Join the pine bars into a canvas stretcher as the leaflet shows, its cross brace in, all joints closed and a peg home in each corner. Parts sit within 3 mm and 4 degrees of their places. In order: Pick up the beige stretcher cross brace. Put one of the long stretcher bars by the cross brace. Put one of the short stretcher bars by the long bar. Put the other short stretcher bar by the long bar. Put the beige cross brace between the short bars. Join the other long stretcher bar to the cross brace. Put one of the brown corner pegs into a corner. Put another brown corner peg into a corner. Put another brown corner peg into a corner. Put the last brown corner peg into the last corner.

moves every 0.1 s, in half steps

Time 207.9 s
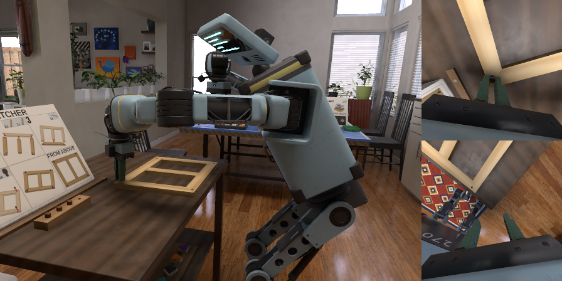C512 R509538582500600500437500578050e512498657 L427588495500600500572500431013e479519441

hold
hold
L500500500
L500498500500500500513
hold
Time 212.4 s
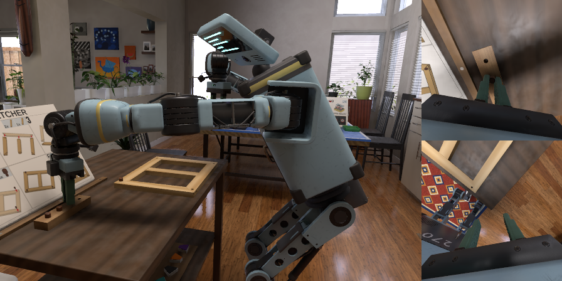C512 R509538582500600500437500578050e512498657 L407586444500600500572500431013e483522434

L509444527500502500500
L517444554501506498500e505464497
L524466587501510498500
L532488612500514500500
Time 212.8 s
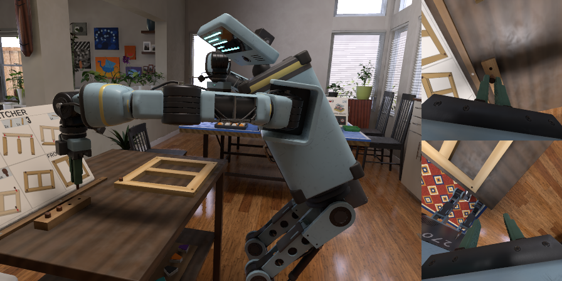C512 R509538582500600500437500578050e512497657 L410575456500600500569500428013e484516433

L536500619500516500500
L536500621501514498500e486492527
L536500621501514498500e484490535
L536500621500514500500e480494542
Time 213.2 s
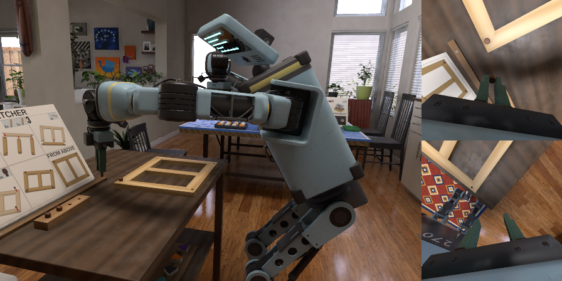C512 R509538582500600500437500578050e512498657 L418575483500600500560500420013e481514439

L536500621500514500500e478494552
L536500621501516498500e478498558
L536498621502516499500e479498563
L538502620500514500500e482498568
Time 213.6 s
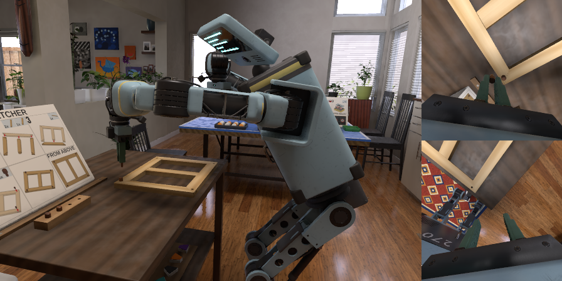C512 R509538582500600500437500578050e512498657 L426575510501600500551500414013e476514451

L536498621500514500500e483494578
L536500621500514500500e485498585
L536500619500514500500e491500589
L536498621502514501500e496500592
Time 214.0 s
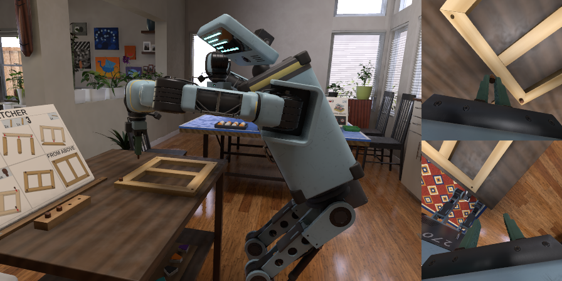C512 R509538582500600500437500578050e512497657 L434575536501600499541499409013e473513470

L536500621502514501500
L537504618500514500500
L531504608500514500500
L528516590500512500500e519510584
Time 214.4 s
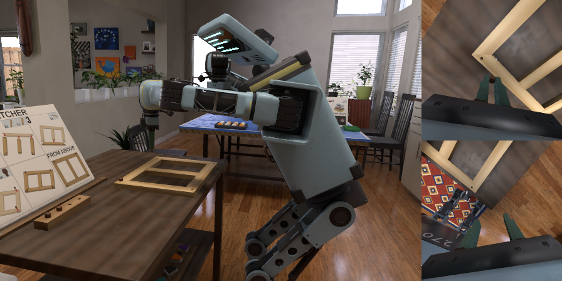C512 R509538582500600500437500578050e512498657 L442576562501600500531499405013e474515493

L517528554
L505534520502502501500
L501526504
hold
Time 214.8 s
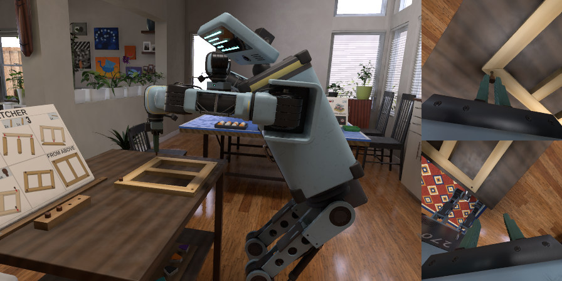C512 R509538582500600500437500578050e512497657 L444581570501600500528500404013e476518500

hold
hold
hold
L501504498
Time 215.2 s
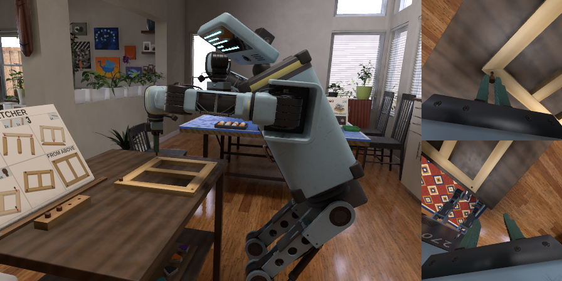C512 R509538582500600500437500578050e512497657 L444582570501600501528500404013e476518500

L501510496
L501512498
L500510500
L502510501
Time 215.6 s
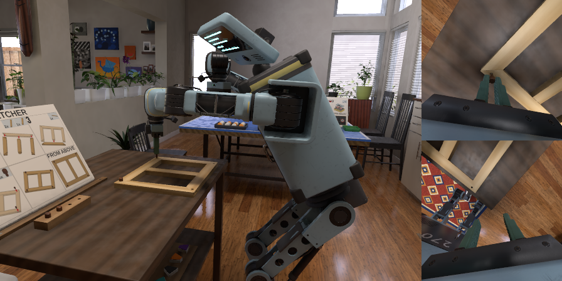C512 R509538582500600500437500578050e512497657 L444584569501600500528500404013e476520500

L500512500
L500512500
L500512500
L500512500
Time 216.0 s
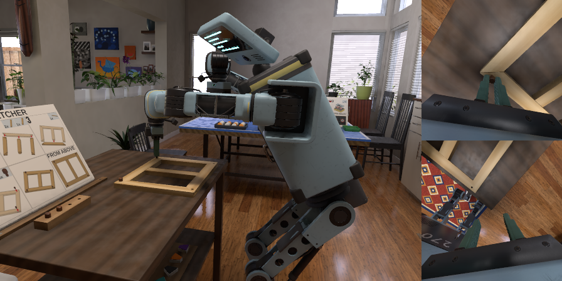C512 R509538582500600500437500578050e512497657 L444587569501600501528500404013e476521500

L500510500
L500510500
L500510500
hold
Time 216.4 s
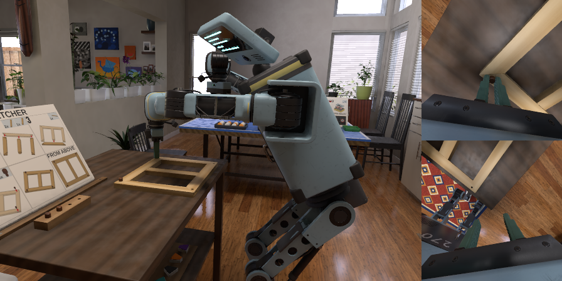C512 R509538582500600500437500578050e512497657 L444589569501600501528500404013e476522500

hold
hold
L500498500500500500513
hold
hold
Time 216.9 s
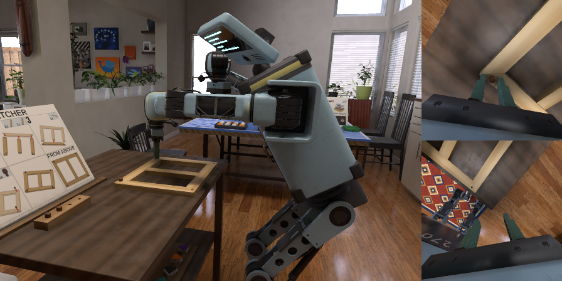C512 R509538582500600500437500578050e512497657 L444588570501600501528500404026e476522500

hold
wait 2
L500482500
L500460500
L500440500e500460500
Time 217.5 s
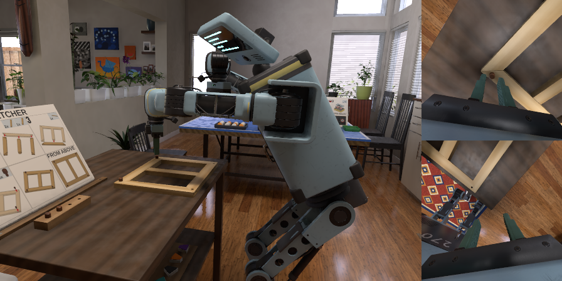C512 R509538582500600500437500578050e512497657 L444582569501600501528500404026e476520499

L502432501e501456502
L502440501
L500458500
L500480500
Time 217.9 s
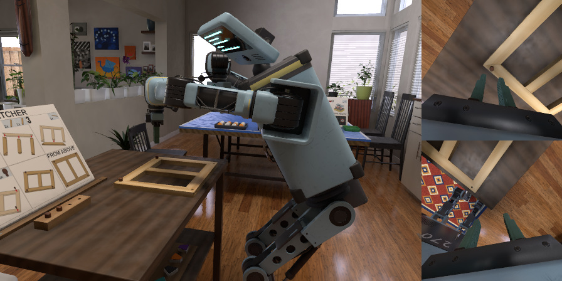C512 R509538582500600500437500578050e512497657 L444571569500600501528500404026e476513499

hold
L500500500
hold
L500500500
B498503496
B495508490
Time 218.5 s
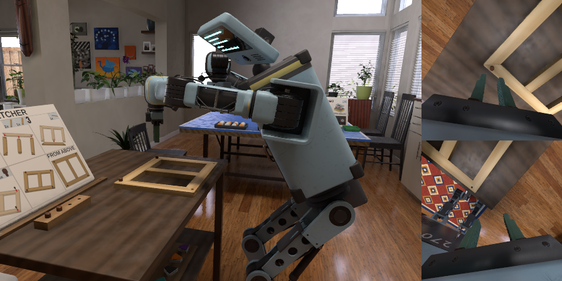C512 R509538582500600500437500578050e513497657 L444571570501600500528500404026e476512499

B491514484
B488520477
B485525471
B483528467
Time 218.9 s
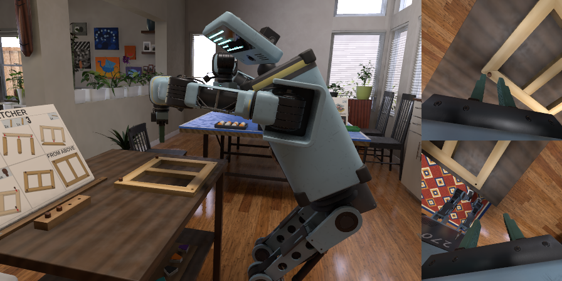C512 R516538578500600500443500582050e525497653 L451571570501600500521500402026e478512498

B481531463
B480534460
B479536458
B478536458
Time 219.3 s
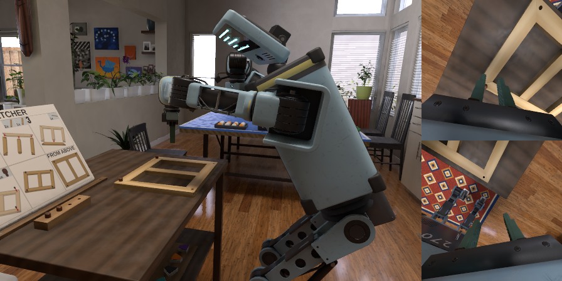C512 R529538569500600500453500588050e547497643 L463571570501600500509500400026e481512494

B479535459
B480534460
B482531463
B483528467
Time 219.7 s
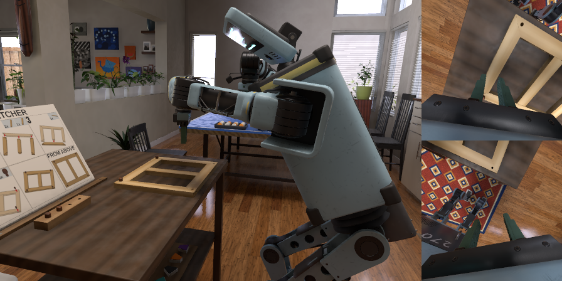C512 R540538559500600500464500593050e567497630 L475571567501600500497500400026e484512491

B485524472
B488519477
B492513484
B496507491
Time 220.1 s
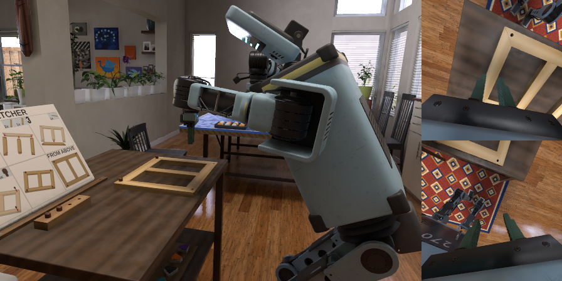C512 R547538552500600500471500596050e578497621 L482570565501600500490500401026e485512488

hold
hold
hold
hold
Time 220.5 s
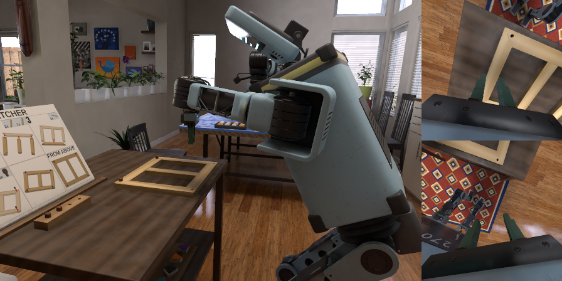C512 R547538552500600500472500596050e579497621 L482571566501600500489500401026e485512488

hold
L490500483500496500500
L479502463500494500500
L464502441500490500500
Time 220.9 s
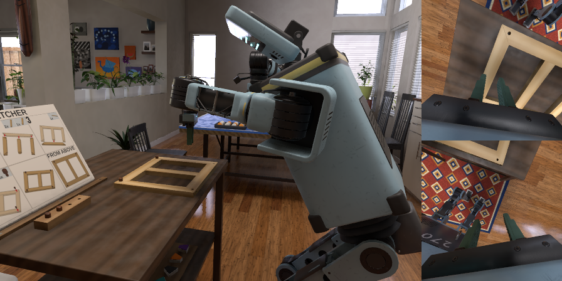C512 R547538552500600500472500596050e579497620 L480571562501600500492500400026e482512484

L455502422500486500500e452494423
L446502407500482500500e452492410
L442504400500480500500e456494401
L439504395500480500500e463494399
